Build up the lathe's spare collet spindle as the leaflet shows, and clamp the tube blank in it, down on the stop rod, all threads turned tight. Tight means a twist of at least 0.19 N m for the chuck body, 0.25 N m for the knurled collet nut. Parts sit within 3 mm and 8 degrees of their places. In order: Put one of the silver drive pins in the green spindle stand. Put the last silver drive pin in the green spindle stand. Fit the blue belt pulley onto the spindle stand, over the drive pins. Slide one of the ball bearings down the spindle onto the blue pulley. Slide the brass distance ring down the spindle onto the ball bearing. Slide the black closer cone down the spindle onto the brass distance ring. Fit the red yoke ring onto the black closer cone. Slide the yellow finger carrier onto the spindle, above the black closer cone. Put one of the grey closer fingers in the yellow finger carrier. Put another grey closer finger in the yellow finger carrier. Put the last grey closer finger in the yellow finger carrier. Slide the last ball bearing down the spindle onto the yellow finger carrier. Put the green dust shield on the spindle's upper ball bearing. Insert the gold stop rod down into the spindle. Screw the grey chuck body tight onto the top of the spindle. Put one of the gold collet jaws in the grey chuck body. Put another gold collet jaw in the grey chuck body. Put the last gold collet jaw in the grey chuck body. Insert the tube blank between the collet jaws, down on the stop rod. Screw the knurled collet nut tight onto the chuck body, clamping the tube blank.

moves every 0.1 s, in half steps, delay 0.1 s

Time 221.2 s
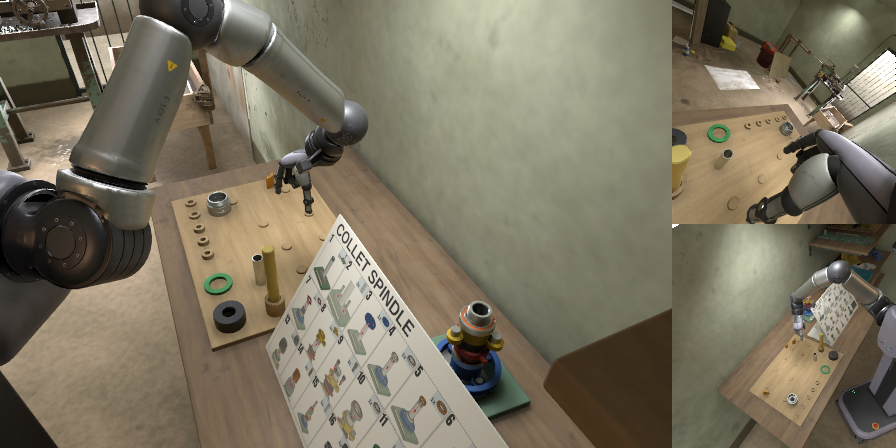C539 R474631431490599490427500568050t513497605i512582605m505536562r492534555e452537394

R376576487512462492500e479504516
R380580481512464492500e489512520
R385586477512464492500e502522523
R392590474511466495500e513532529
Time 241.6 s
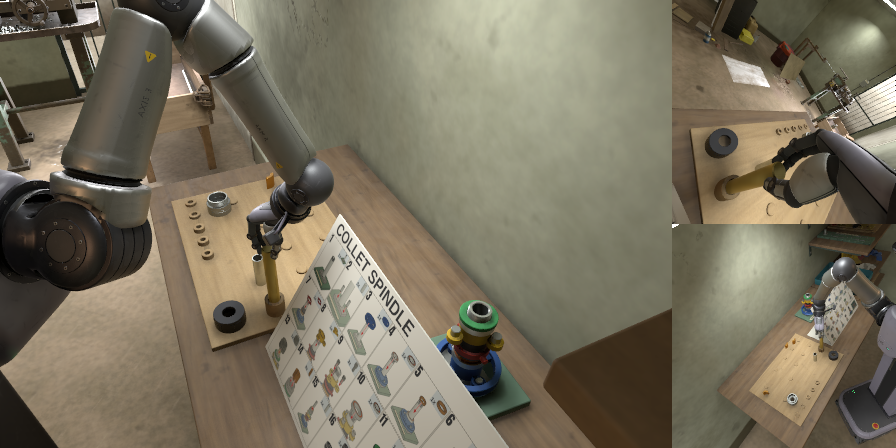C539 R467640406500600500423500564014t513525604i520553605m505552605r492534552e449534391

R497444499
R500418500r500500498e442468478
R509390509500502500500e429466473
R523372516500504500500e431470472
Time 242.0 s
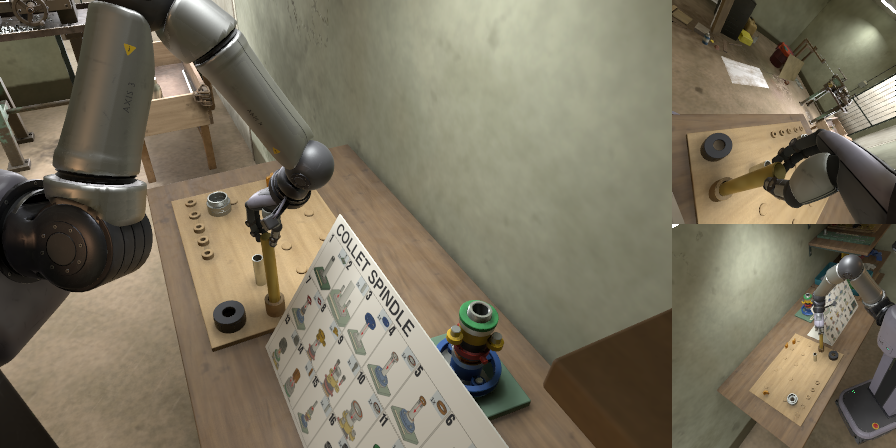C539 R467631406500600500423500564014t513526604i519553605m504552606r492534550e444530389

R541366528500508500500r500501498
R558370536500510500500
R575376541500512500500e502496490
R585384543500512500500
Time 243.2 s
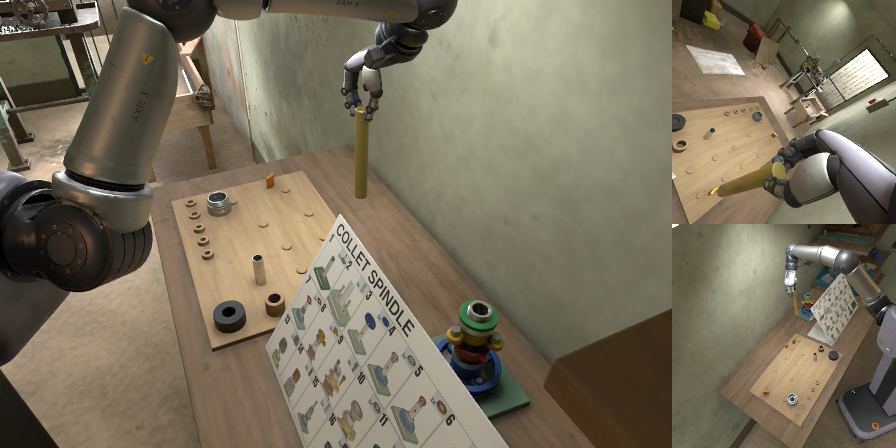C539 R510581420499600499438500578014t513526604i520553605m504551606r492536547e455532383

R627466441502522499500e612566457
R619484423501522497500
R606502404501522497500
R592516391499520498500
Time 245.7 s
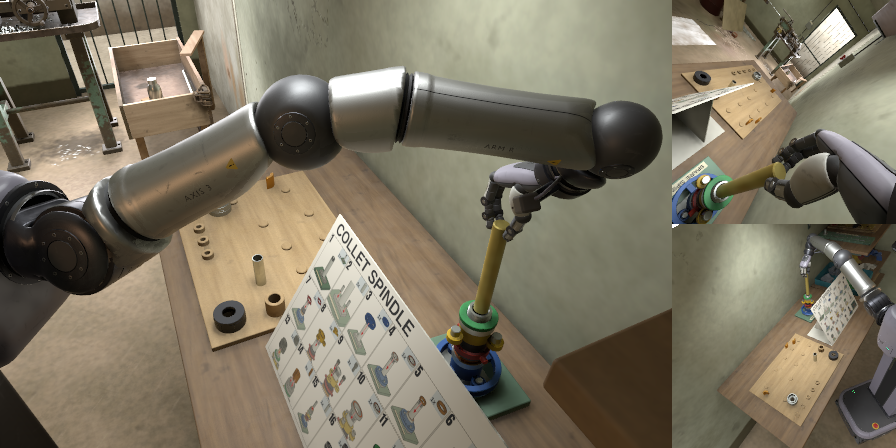C539 R551599370500600502466498594014t512526604i519553605m504552606r492536547e488554356

R496506500
hold
hold
hold
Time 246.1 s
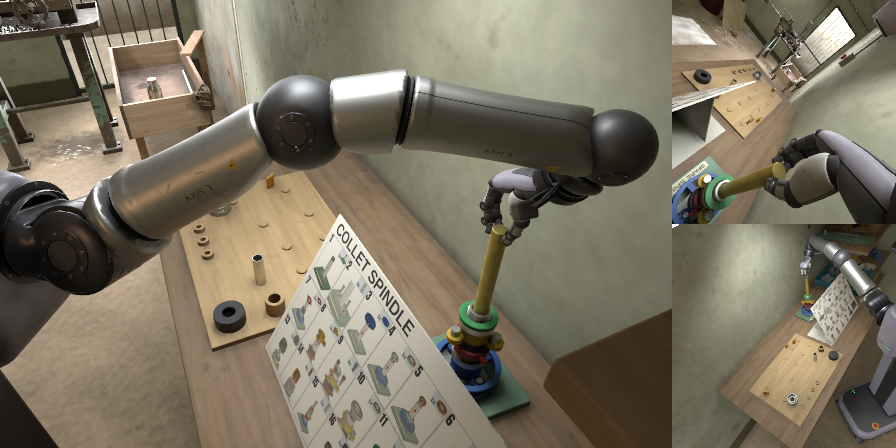C539 R551601370500600502466498594014t512526604i519553605m504552606r492536547e488554356

hold
hold
hold
R494494501
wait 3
R496522500
R496552500
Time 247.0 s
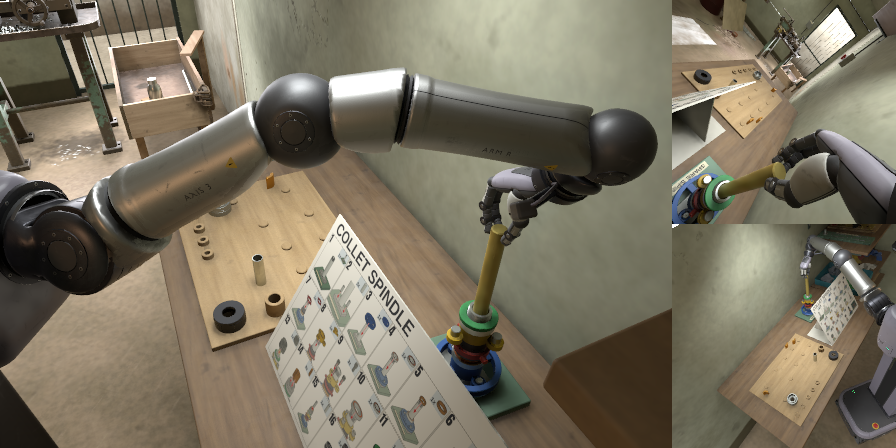C539 R550601370500600502466498594014t512526604i519553605m504552606r492536547e488554356

R496584500501500502500
R496602502
R496610502
R496612500e520542504
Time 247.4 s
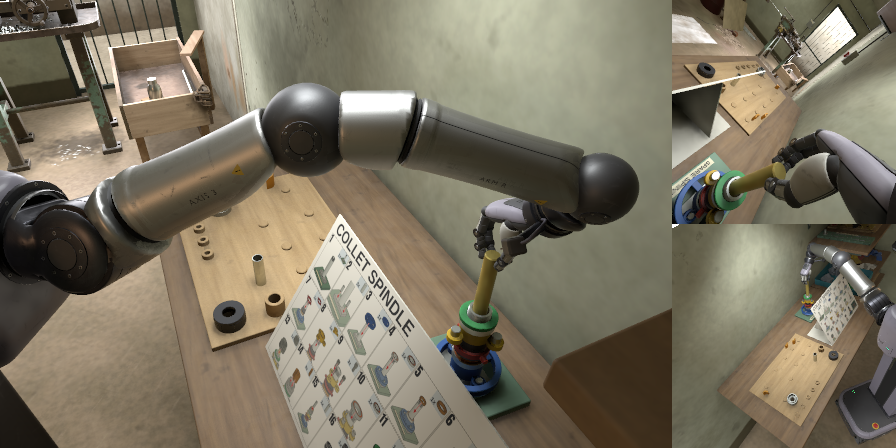C539 R550615370499600502466498594014t512526604i519553605m504552606r492536547e489556356

R494604501
R496592500
R496566500
R496540500
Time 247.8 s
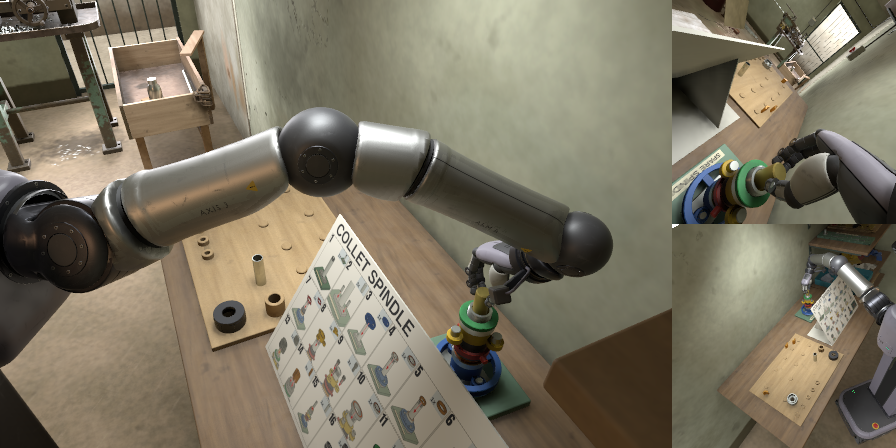C539 R550632370499600502466498594014t511525604i519552605m504552606r492536547e492563356

R494518501
hold
hold
R496500500500500500500t504522492i499489496
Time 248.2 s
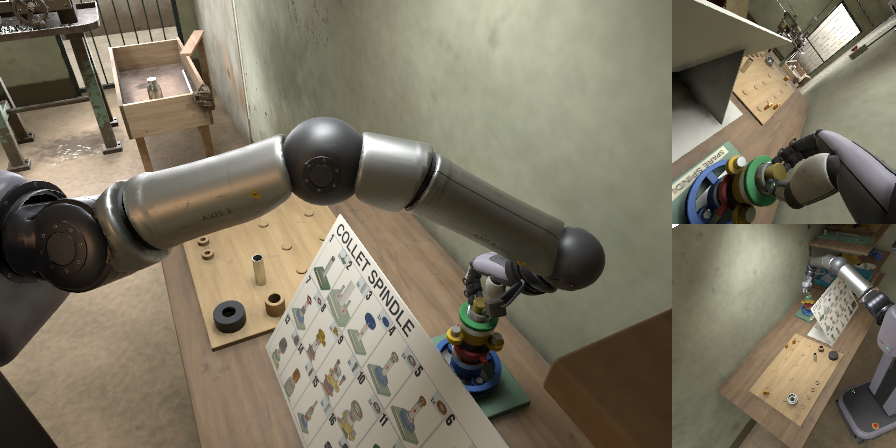C539 R550636370499600502466498594014t511525604i519552605m504551606r492536547e493565356

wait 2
R496502500t502511497i499495498m500494497
R496500500t499500500i499500500m500499500
R496498500t500499500i499502500m500502500
R496494500t500498499i499504500m500503500
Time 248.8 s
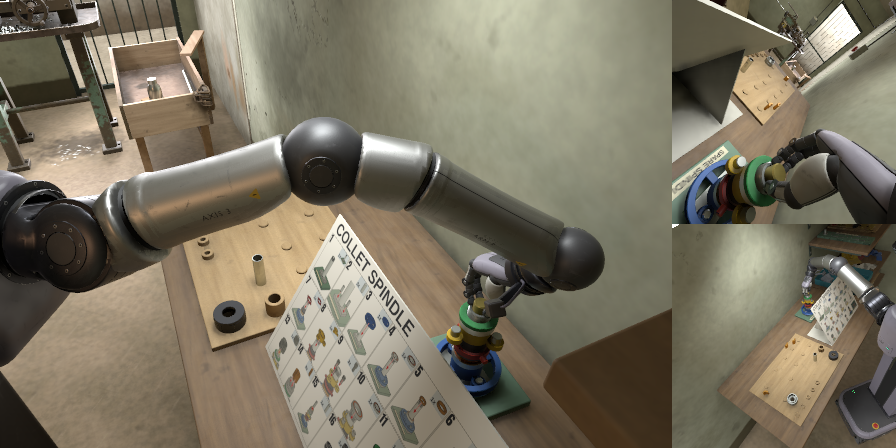C539 R550636370499600502465498594016t510523605i520551605m504551605r492536547e493565356

R496486500t500498499i500505500m500505500
R496478500t501493500i500508500m500510500r500499502
R496464502t502490500i500510500m500512500r500498505
R498454501t502493500i500508500m501509500r500498506
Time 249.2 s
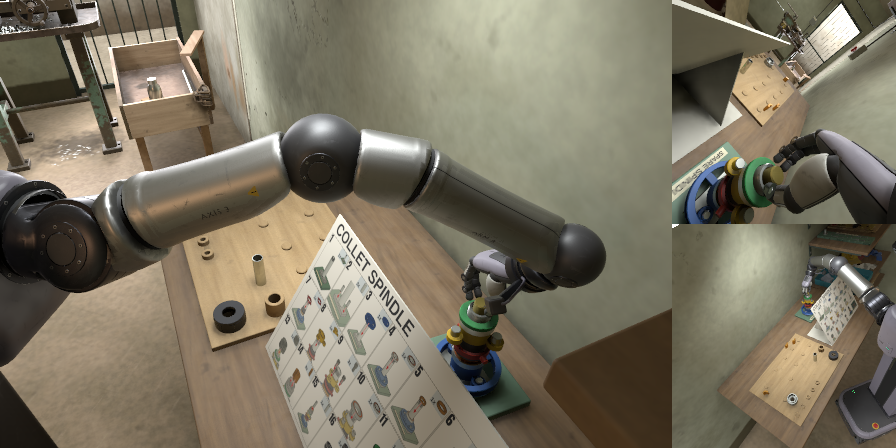C539 R550634370499600502466498594027t511519604i520558605m504559605r492536548e493564356

R498452501t501496500r500499505
R498462501m501501500r500500504
R498474501
Rr500500502
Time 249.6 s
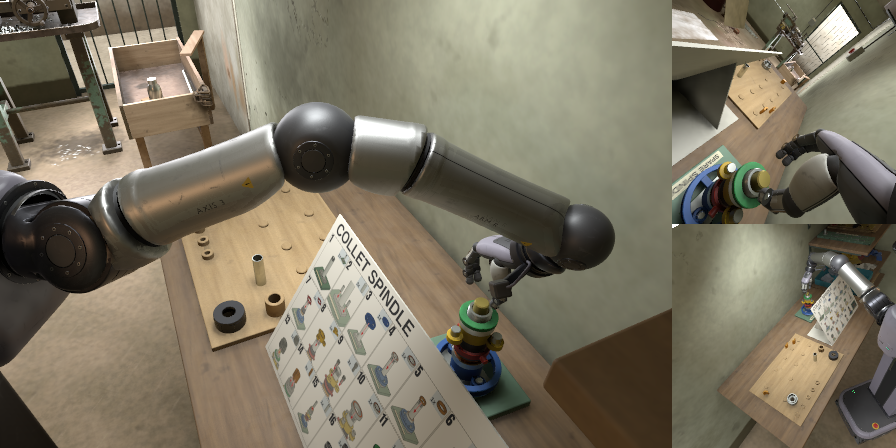C539 R550627370499600502466498594039t512513604i520565605m505565605r492534554e492561356

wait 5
R498500501
hold
hold
hold
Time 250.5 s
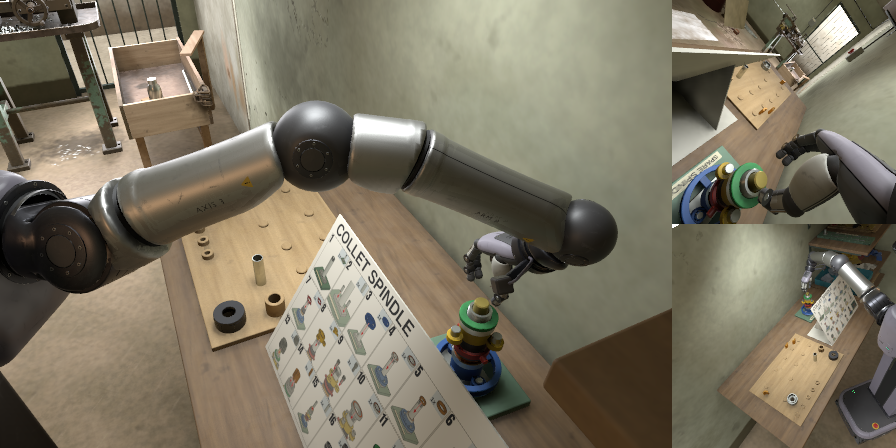C539 R550626370499600502466498594039t512513604i520565605m505565605r492534555e492561356

Ri500501500
Rt501498501i500504501m500501500r500500501
Rt500491502i500511502m500507501r500498511
Rt500483500i499519500m499516501r499506532
Rt500480498i498519498m498521500r497537545
Rt501484498m498518499r497552537
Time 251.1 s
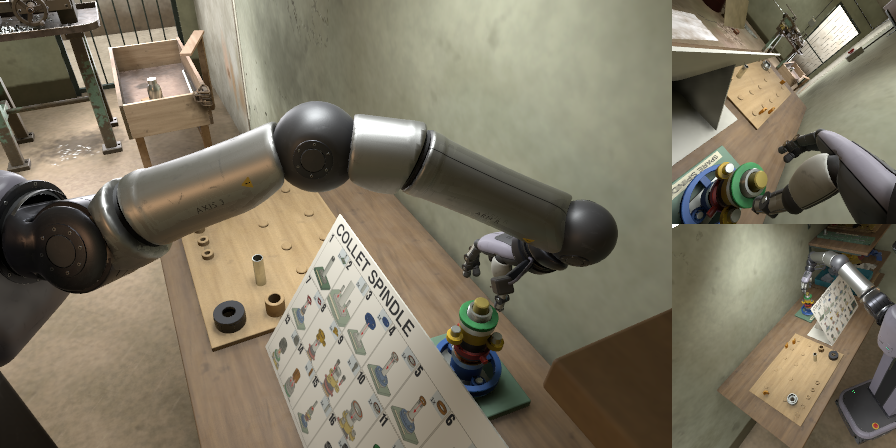C539 R550626370499600502466498594063t512502606i519579606m505576607r491533576e492561356

Ri499507498r499546517
Rr500528501
Rt500499500r501513498
R497496503t500504501i500494501m500496500r500500499
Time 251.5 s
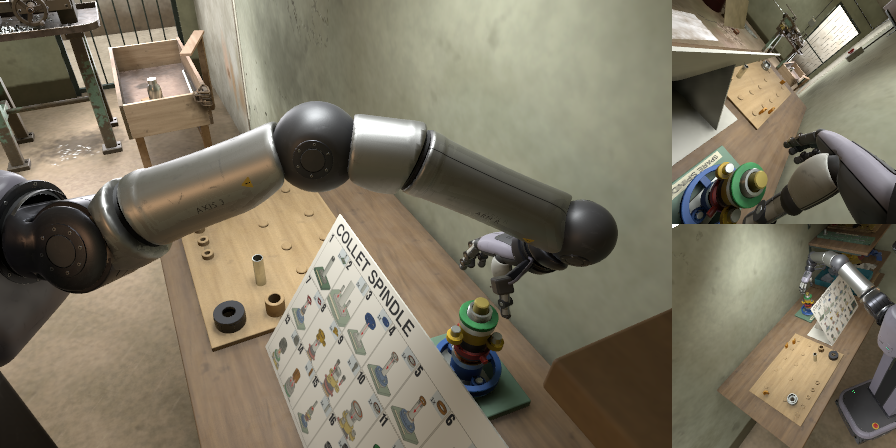C539 R550626370499600502466498594080t513490603i518589604m503590605r489585603e492561356

R492482512500498500500t500506501m500495500r500497499
R487466525500494500500
R474454551500488500500t500502501m500501500r500499500
R464450575499484498500t500505502i500496501m500499500
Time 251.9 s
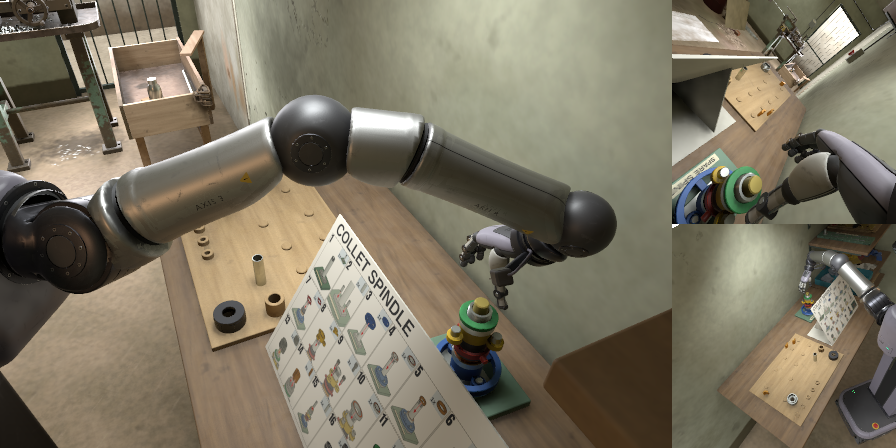C539 R550623372499600502464498593077t513494604i518583605m503585605r490584602e491560357

R449454602500480500500t499500500i500500501m500498500e466454557
R437458618500478500500t500503501i500497501e459452566
R426468625500478500500t500511502i500493501m500496500
R421474627500478500500t500501500i499500500m500499500
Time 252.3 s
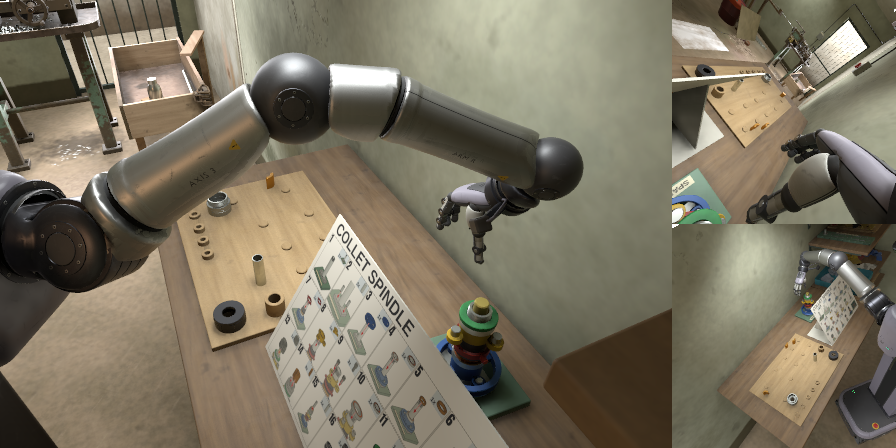C539 R542616388499600502454498589073t513497605i518581606m503584605r490584602e486552365

R416482625500478500500t500508501i500498500m500497500
R413488624500478500500t500494499i500504499m500499500
R410494621500480500500t500503500i500497500m500497500e449476562
R406498619500480500500t500493498i500504499m500502500
